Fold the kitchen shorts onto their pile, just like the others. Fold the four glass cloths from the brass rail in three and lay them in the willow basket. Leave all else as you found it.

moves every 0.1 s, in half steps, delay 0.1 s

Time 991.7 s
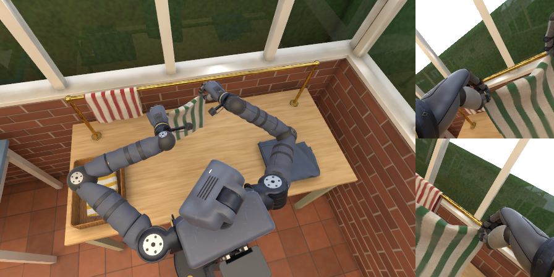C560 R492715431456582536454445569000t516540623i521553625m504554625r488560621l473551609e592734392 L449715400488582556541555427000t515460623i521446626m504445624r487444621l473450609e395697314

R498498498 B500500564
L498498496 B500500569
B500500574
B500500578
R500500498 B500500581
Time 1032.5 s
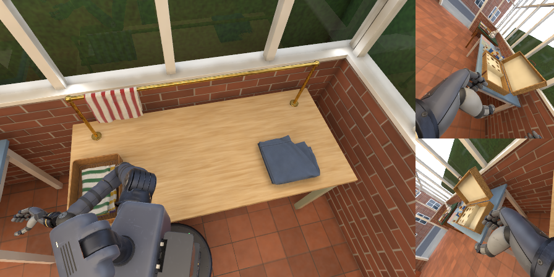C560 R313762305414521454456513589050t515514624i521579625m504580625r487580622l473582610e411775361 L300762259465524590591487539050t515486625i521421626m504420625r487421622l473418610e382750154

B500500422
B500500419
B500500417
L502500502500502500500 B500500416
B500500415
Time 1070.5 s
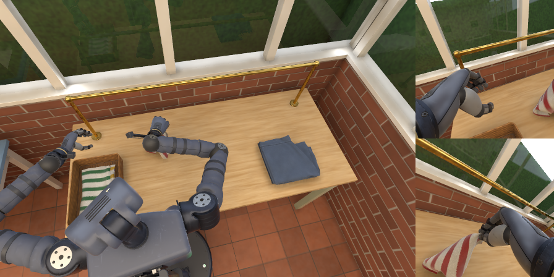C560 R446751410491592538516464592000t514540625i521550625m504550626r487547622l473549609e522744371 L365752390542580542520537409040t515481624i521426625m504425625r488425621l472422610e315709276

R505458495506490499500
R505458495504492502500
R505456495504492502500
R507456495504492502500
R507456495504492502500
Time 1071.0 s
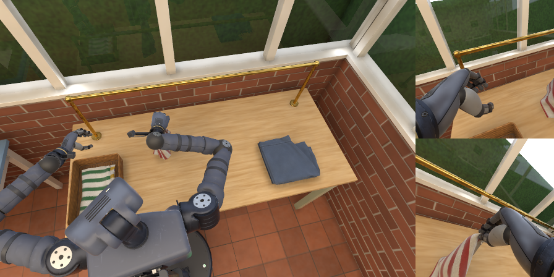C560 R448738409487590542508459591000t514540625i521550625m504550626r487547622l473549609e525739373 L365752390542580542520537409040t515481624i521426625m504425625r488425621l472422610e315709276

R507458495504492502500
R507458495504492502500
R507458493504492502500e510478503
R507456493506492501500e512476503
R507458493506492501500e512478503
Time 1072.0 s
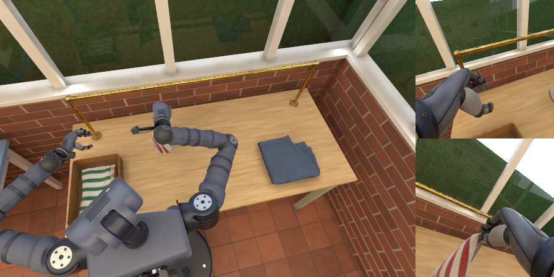C560 R451716406479586546496452588000t514539625i521550625m504550626r487547622l473549609e530729374 L365752390542580542520537409040t515481624i521426625m504425625r488425621l472422610e315709276

R507458491504492502500
R507462493504494502500
R505468495504494502500
R503474496
R503482496502498500500
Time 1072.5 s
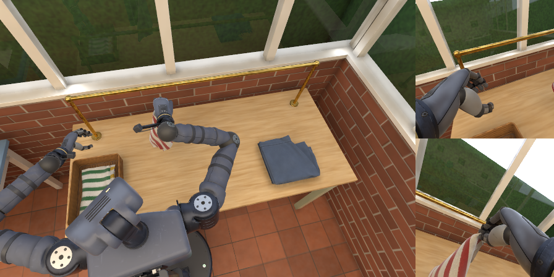C560 R452705404475584548491449585000t514539625i521550625m504550626r487547622l473549609e531725374 L365752390542580542520537409040t515481624i521426625m504425625r488425621l472422610e315710276

R502490498502498500500
hold
hold
hold
hold
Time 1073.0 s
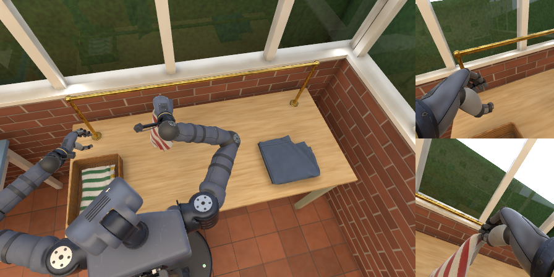C560 R453704404474584549491448585000t514539625i521550625m504550626r487547622l473549609e531724374 L365752390542580542520537409040t515481624i521426625m504425625r488425621l472422610e315710276

hold
hold
hold
hold
hold
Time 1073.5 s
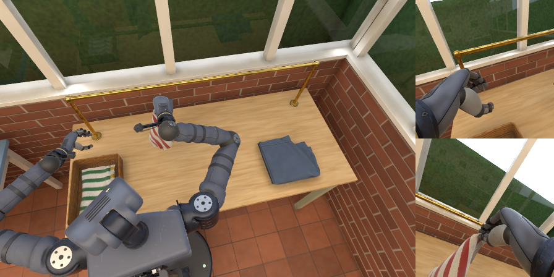C560 R453704404474584549491448585000t514539625i521550625m504550626r487547622l473549609e531724374 L365752390542580542520537409040t515481624i521426625m504425625r488425621l472422610e315709276

hold
hold
hold
hold
hold
R500500500500498500500 L500500498500498498500
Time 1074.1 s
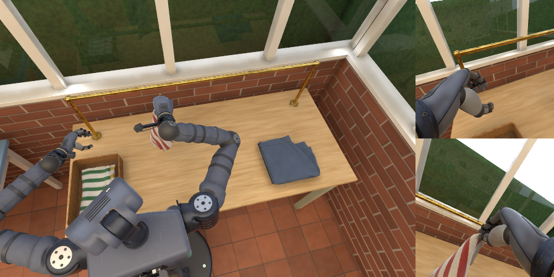C560 R453704404474584549491448585000t514539625i521550625m504550626r487547622l473549609e531724374 L365752390542580542520537409040t515481624i521426625m504425625r488425621l472422610e315709276

R500498500500496500500 L500502498499496494500
R500496502500494500500 L502502498499494492500
R500496504500492500500 L502504498499492490500
R501496506500490500500 L502506496499488488500
R501494506500488500500 L502506496496486486500
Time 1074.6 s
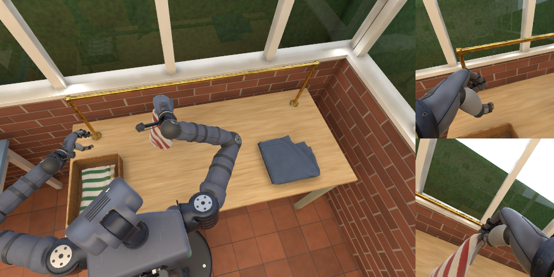C560 R452703405472584547485448584000t514540625i521550625m504550626r487547622l473549609e533725373 L366753389545577544529534411040t515481624i521426625m504425625r488425621l472422610e314713275

R498494504500486500500e519498492 L503506496496486486500
R499496506500486500500 L505506495498488486500
R499496506500488500500 L507508495498488484500
R499496506500488498500 L507508495496488484500
R497496506500488498500 L508508497496488486500
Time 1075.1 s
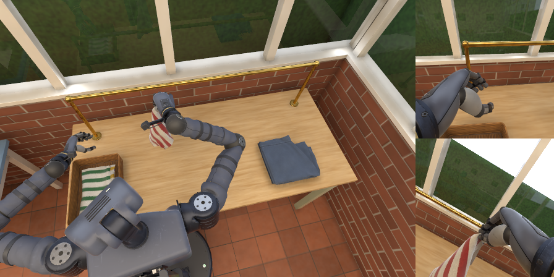C560 R452702406467584543474448582000t514540625i521550625m504550626r487547622l473549609e537725372 L368754388551572548545526414040t515481624i521426625m504425625r488425621l472422610e315717274

R497496506500488500500 L508508497498486486500
R497494506500488500500 L512510497498486486500
R499494506500488500500 L511510495496488486500
R497496506500486500500 L512508497496488486500
R497496506500486500500 L512508497498488486500
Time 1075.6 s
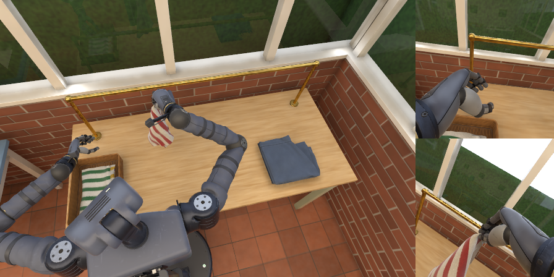C560 R451701408463584539465449578000t514540625i521550625m504550626r487547622l473549609e539726371 L370756387553567552557518420040t515481624i521426625m504425625r488425621l472422610e315721275

R497494506500488500500 L514510496498488484500
R497494506500488498500 L514510496496486484500
R497496506500488498500 L514512496496486486500
R497496506500488500500 L514512496496488486500
R497496506500488500500 L514510496498488486500
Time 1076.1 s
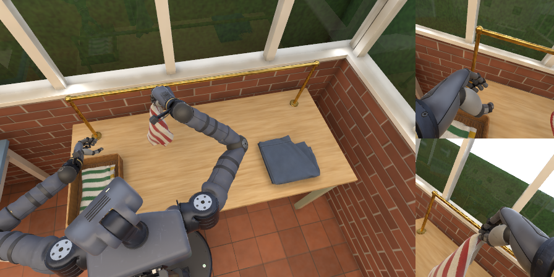C560 R449700409459585533455449574000t513540625i521550625m504550626r487547622l473549609e540726370 L374759387556560557569506428040t515481624i521426625m504425625r488425621l472422610e316725277

R495494507500488500500 L516510496498488486500
R495494507500486500500 L516510496496488486500e503510512
R495494509500486500500 L516512498496486486500e504508516
R497496508500488498500 L516512498496486484500
R495496507500488498500 L518512496496488484500
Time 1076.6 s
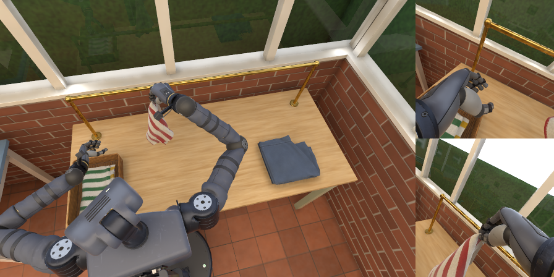C560 R448699411456585528446450568000t513540625i521550625m504550626r487547622l473549609e539726370 L378762386556554563577494437040t515481624i521426625m504425625r488425621l472422610e317729280

R495496507500488500500 L516510496498488486500
R495494507500488500500 L516510496498488486500
R495496509500486500500 L518512496500490486500
R495496509500484498500 L518514498503494488500
R495496507500482498500 L518514498505498489500
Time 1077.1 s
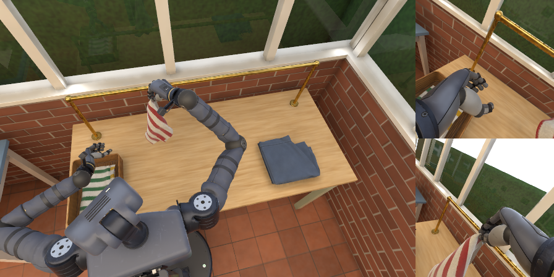C560 R447698413454586523438451561000t513540625i521550625m504550626r487547622l473549609e537726371 L382765385557548567581485443040t515481624i521426625m504425625r488425621l472422610e319734283

R495494507502482500500 L518514498507500491500
R495496509502480500500 L520514498509502491500
R493496509500480498500 L524514497509502491500
R493496509500480498500 L526516499509502491500e513544492
R491496509502482500500 L526516499509502491500e519554488
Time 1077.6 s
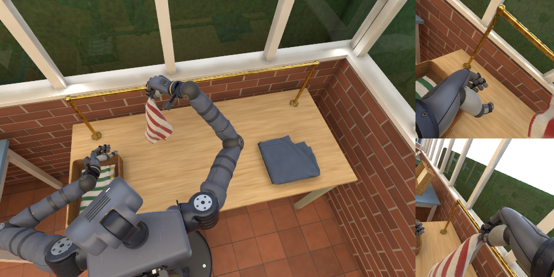C560 R445697415452586514427451548000t513540625i521550625m504550626r487547622l473549609e534726373 L388768385561538570579482441040t515481624i521426625m504425625r488425621l472422610e322742282

R491494509502482500500 L526518497509502491500e521554487
R491494507500480498500 L530514498511502491500e525554487
R493496509500480498500 L530516498511502491500e529556486
R493496509500482498500 L530518500509502491500e531556486
R491496509502482498500 L532520500509502491500e535558486
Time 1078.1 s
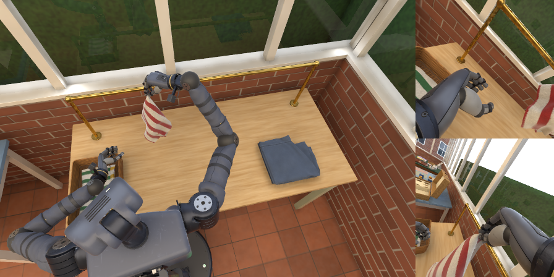C560 R442695417451587505419452533000t513540625i521550625m504550626r487547622l473549609e528724375 L397773385566525571575481437040t515481624i521426625m504425625r488425621l472422610e329757279

R489494509502480500500 L534518500509502491500e540560483
R489494509500480500500 L532518498509500491500e544560481
R491494507500482498500 L532518498509500491500e548558478
R493498507500484498500 L532516500509502491500e548552478
R493498507502486500500 L528514501507502491500e548546478
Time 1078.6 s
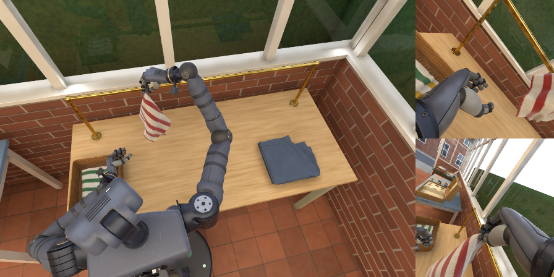C560 R440694419452588498414453520000t513540625i521550625m504550626r487547622l473549609e521721378 L405777385568515572573480435040t515481624i521426625m504425625r488425621l472422610e340772274

R495498507502488500500 L520510500505500493500e538536481
R495498505500492500500 L514508498e529526486
R498498500500496498500 L506504499502500498500
hold
hold
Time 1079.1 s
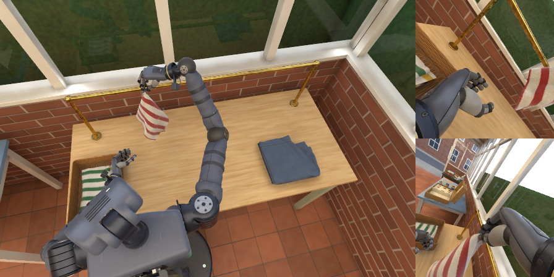C560 R439694420453588496412454514000t513540625i521550625m504550626r487547622l473549609e518719379 L408778385569510572572479434040t515481624i521426625m504425625r488425621l472422610e347778271

R500500500
hold
hold
hold
hold
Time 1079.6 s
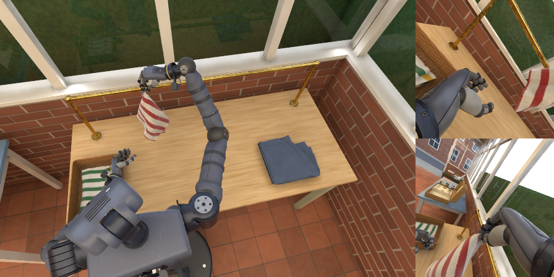C560 R439694420453588496412454514000t513540625i521550625m504550626r487547622l473549609e518719379 L408778385569510572572479434040t515481624i521426625m504425625r488425621l472422610e347777271

hold
hold
hold
hold
hold
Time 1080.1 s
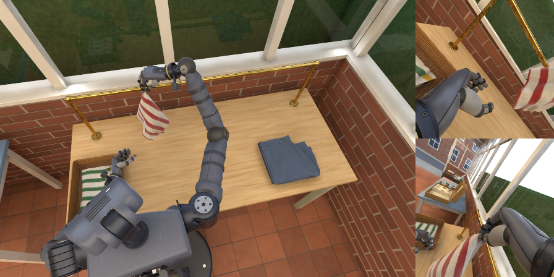C560 R439694420453588496412454514000t513540625i521550625m504550626r487547622l473549609e518719379 L408778385569510572572479434040t515481624i521426625m504425625r488425621l472422610e347777271

hold
hold
hold
hold
hold
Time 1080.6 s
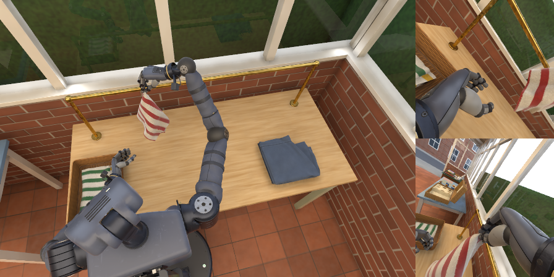C560 R439694420453588496412454514000t513540625i521550625m504550626r487547622l473549609e518719379 L408778385569510572572479434040t515481624i521426625m504425625r488425621l472422610e347777271

hold
hold
hold
hold
hold
hold
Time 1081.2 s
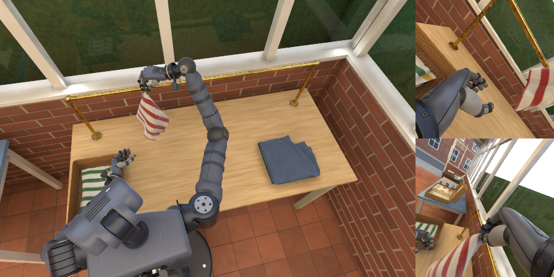C560 R439694420453588496412454514000t513540625i521550625m504550626r487547622l473549609e518719379 L408778385569510572572479434040t515481624i521426625m504425625r488425621l472422610e347777271

hold
hold
hold
hold
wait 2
R502498500498502502500 L502498500
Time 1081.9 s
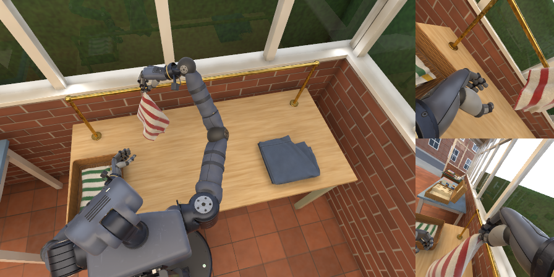C560 R439694420453588496413454514000t513540625i521550625m504550626r487547622l473549609e518719379 L408778385569510572572479434040t515481624i521426625m504425625r488425621l472422610e347777271

R504494500498506504500 L504494502502500502500e510508497
R510490499497512506500 L506490501e514512496
R514488498495516507500 L510488501502502500500e514510498
R514486498495520509500 L510484501502502500500e512508501
R514484496495522509500 L510482503502502502500e514508502
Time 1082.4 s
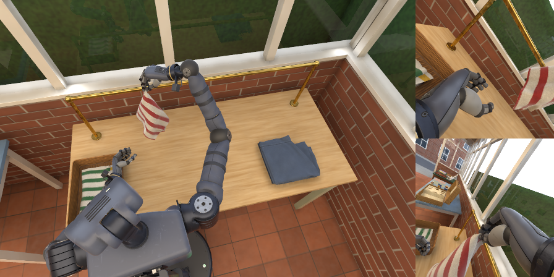C560 R441692420447585499418449525000t513540625i521550625m504550626r487547622l473549609e522721377 L410776385569510571572480433040t515481624i521426625m504425625r488425621l472422610e349780270

R516484496493522509500 L510482503504502502500e514510502
R516482498493522509500 L510480503e513508505
R516484498493522511500 L512482501502500500500
R516482496493522511500 L512480503504502502500
R516484496493522509500 L512482503
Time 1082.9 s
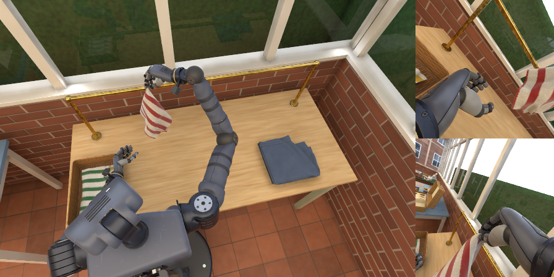C560 R445687420440580505430445545000t513540625i521550625m504550626r487547622l473549609e530723375 L413771386570508571571483432040t515481624i521426625m504425625r488425621l472422610e352781272

R516484498493522509500 L510482503
R514484498493522511500 L510482501502502500500
R514482498493522511500 L510482503504502502500
R516482496493522509500 L510482503504502502500
R516482496493522509500 L510482503
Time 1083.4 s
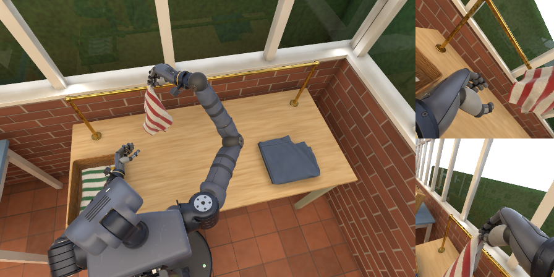C560 R450682419435575514448443563000t513540625i521550625m504550626r487547622l473549609e535723373 L416765387571507570570486430040t515481624i521426625m504425625r488425621l472422610e353781275

R516484496493522509500 L512480503502502500500
R514484496495524509500 L512480503504502502500
R514482496495524511500 L510482501e499498512
R514482496493522511500e515490494 L510482501504500502500e500498514
R516484498493522509500 L510482503e502498514
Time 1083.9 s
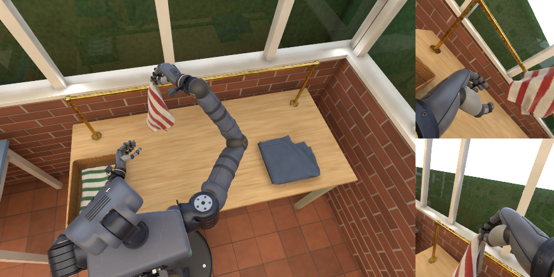C560 R453677419432569524468443575000t514540625i521550625m504550626r487547622l473549609e540722371 L419760387572506569569489429040t515481624i521426625m504425625r488425621l472422610e354781278

R516484498493522509500 L510482503502502500500e503498512
R514484496493522509500 L510482503502502500500e503498512
R514482496493522509500 L510482503504502502500
R514482496493522509500 L512480503504502502500
R514484496493524509500 L512480501
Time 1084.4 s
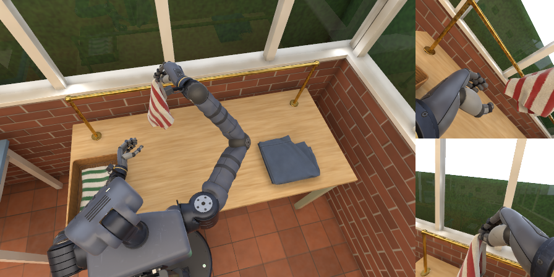C560 R457673419432566534489446584000t514539625i521550625m504550626r487547622l473549609e541719371 L423755388573504568568491427040t515481624i521426625m504425625r488425621l472422610e355781282

R514484496493524509500 L510482501502502500500
R514482496495522509500 L510482503504502502500
R512484497495522509500 L510482503504502502500
R512484497493522511500 L510482503
R514484498493522511500 L510482503502502500500
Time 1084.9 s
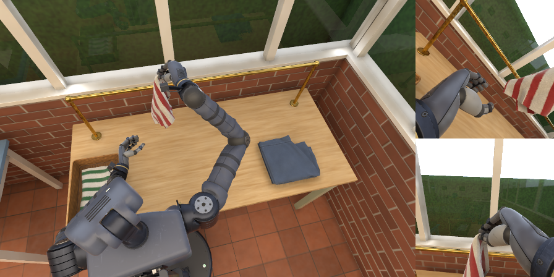C560 R461668418435562544512451586000t514539625i521550625m504550626r487547622l473549609e539716372 L426750389574503567567493426040t515481624i521426625m504425625r488425621l472422610e356781285

R514482496493522509500 L512482503504502502500
R514482496493524509500 L512482503
R512482497493524509500 L510482503502502502500e500494518
R512484497493522509500 L510482501502502500500e498494516
R512482499493522509500 L510482501504502500500
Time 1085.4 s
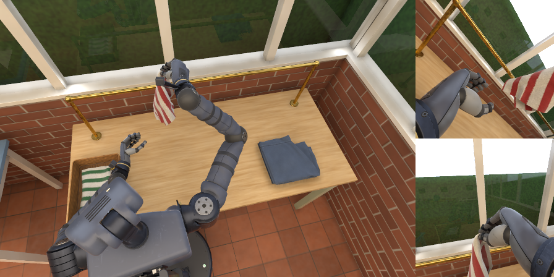C560 R464664418439559553532458585000t514539625i521550625m504550626r487547622l473549609e535710374 L428746389575502566566496425040t515481624i521426625m504425625r488425621l472422610e357780289

R514482498493522509500 L510480503
R514482496493522509500 L510482503502502502500
R514482496493524509500 L510482503504502502500
R512484497493524509500 L510480503
R510486497495520509500 L508482503502500502500
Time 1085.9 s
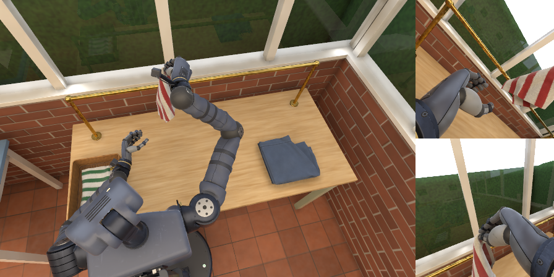C560 R468659418446558561553467578000t514539625i521550625m504550626r487547622l473549609e530704375 L431741390576500565565498424040t515481624i521426625m504425625r488425621l472422610e359779293

R510486499497516506500 L508486501502500502500
R508490499497514504500e496478498 L508490501
R506492499497510504500e503478496 L506492499502502500500
L502496500
hold
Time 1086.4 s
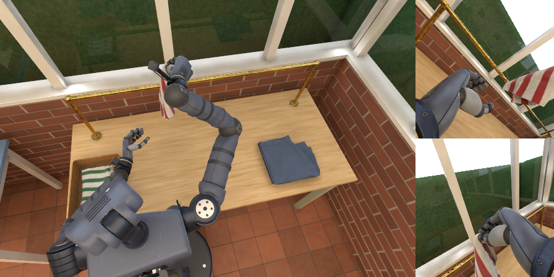C560 R470657418450557565563472573000t514539625i521550625m504550626r487547622l473549609e529699375 L433738390576500564564500424040t515481624i521426625m504425625r488425621l472422610e360779295

hold
hold
hold
hold
hold
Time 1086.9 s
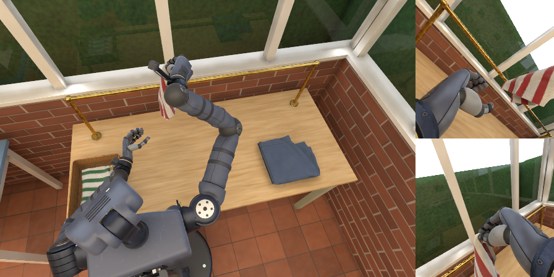C560 R470657418450557565563472573000t514539625i521550625m504550626r487547622l473549609e529699375 L433738390577500564564500423040t515481624i521426625m504425625r488425621l472422610e360779295

hold
hold
hold
hold
hold
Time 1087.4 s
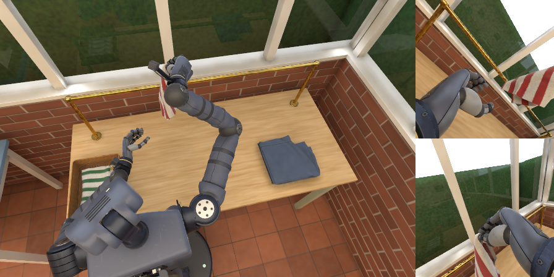C560 R470657418450557565563472573000t514539625i521550625m504550626r487547622l473549609e529699375 L433738390576500564564500424040t515481624i521426625m504425625r488425621l472422610e360779295

hold
hold
hold
hold
hold
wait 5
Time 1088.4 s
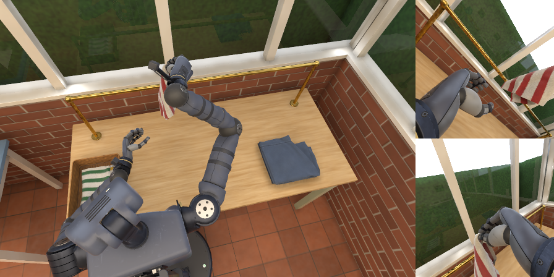C560 R470657418450557565563472573000t514539625i521550625m504550626r487547622l473549609e529699375 L433738390576500564564500424040t515481624i521426625m504425625r488425621l472422610e360779295

hold
hold
hold
R500494498 L500494500
R500482498e500482500 L500482500e496480502
R500468500e502466500 L500466498e498462500
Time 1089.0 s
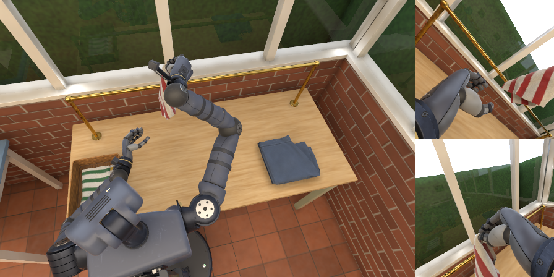C560 R470655418450558565562472573000t514539625i521550625m504550626r487547622l473549609e529698375 L433737390577500564564500423040t515481624i521426625m504425625r488425621l472422610e359777295

R500454500e500454500 L500454498e500454500
R500446498e496450500 L502448498e501454506
R500448498e496452500 L500450500e501456506
R500456500e498456500 L500456500e500458502
R500460500e500458500 L500458500e500458500
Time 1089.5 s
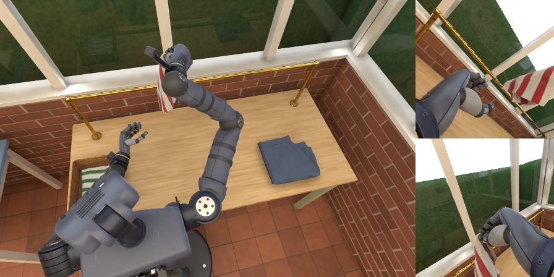C560 R470642418450557565563472573000t514539625i521550625m504550626r487547622l473549609e528685375 L433724390576500564564500424040t515481624i521426625m504425625r488425621l472422610e359765296

R500462500e502460500 L500462500e500458498
R500474498e506470499 L500474500e501464492
Le501482494
R500498500
R500500502
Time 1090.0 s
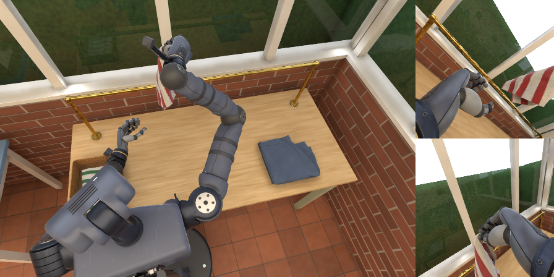C560 R470637417450557565563472573000t514539625i521550625m504550626r487547622l473549609e529679375 L433719390576500564564500424040t515481624i521426625m504425625r488425621l472422610e359758295

hold
hold
hold
L500498498
hold
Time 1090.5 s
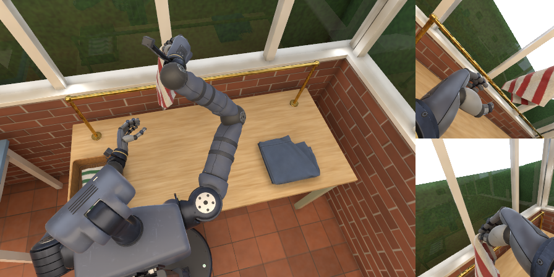C560 R470637418450557565563472573000t514539625i521550625m504550626r487547622l473549609e529679375 L433718390577500564564500423040t515481624i521426625m504425625r488425621l472422610e359758295

hold
hold
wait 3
Le489490507
Le468470520
Le455454528
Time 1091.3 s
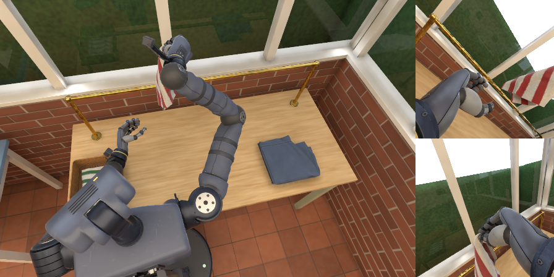C560 R470637418450557565563472573000t514539625i521550625m504550626r487547622l473549609e529679375 L433718390576500564564500424040t515481624i521426625m504425625r488425621l472422610e356756297

L500500500e453448530
Le457446531
Le459442531
Le463440531
L502500502500498500500t500503500i500497500m500498500r500498500l500498500e479456525
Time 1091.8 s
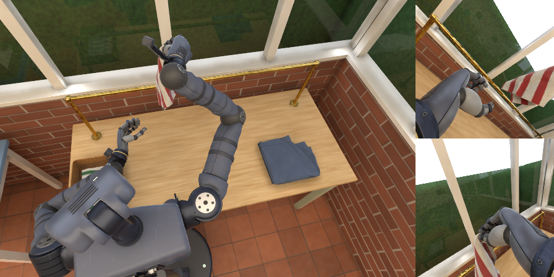C560 R470637418450557565563472573000t514539625i521550625m504550626r487547622l473549609e529679375 L433718390576500564564500424040t515481624i521426625m504425625r488425621l472422610e345741305

L505504505502494502500e504492516
L511508509504490502500t500502500r500498500e527520509
L518510514504486503500e542530511
L522512519506482503500e553530518
L525516525509478505500e561532523
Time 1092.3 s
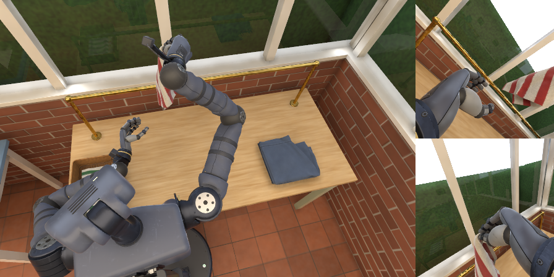C560 R470637418450557565562472573000t514539625i521550625m504550626r487547622l473549609e529679375 L435720393571499571571504430045t515483624i521423625m504423625r487423621l472421610e352744309

L528516529511476505500e569530524
L530512529511474505500e572524526
L529508527511474505500e574518525
L529506527509474505500e572512526
L527502527509474505500
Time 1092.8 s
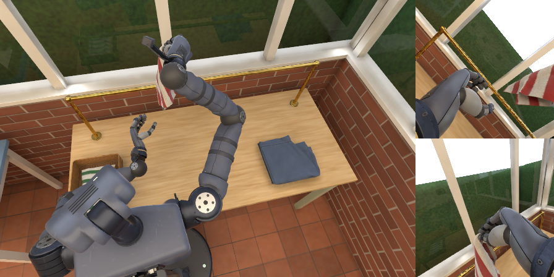C560 R470637418450557565563472573000t514539625i521550625m504550626r487547622l473549609e529679375 L443724402551494586586514450045t515483624i521423625m504423625r487423621l472421610e371750316

L528498529509474505500
L528498529509474507500e568492528
L528498529509474507500e563476537
L527496527509476505500e557466541
L523494525507480505500e551462538
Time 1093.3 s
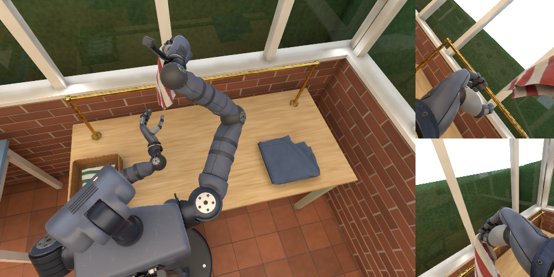C560 R470637418450557565563472573000t514539625i521550625m504550626r487547622l473549609e529679375 L449723409532489594593521471045t515483624i521423625m504423625r487423621l472421610e389746324

L519494520505482505500e542468529
L514494514502486504500e534478518
L509496509502492502500
L502498504
hold
